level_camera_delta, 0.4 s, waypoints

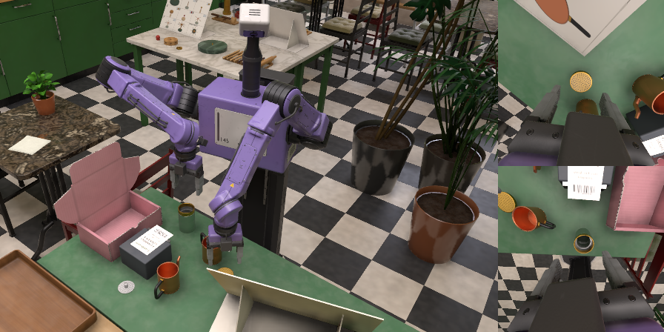R -167 903 1164, 0 100 0, -92 0 38, 78. L -33 1007 949, 0 100 0, -99 0 -13, 76. Base. Camera 1089, 2 57 82, 100 -4 0

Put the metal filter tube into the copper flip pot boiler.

R493539504500500500500 L501499499 B500500500
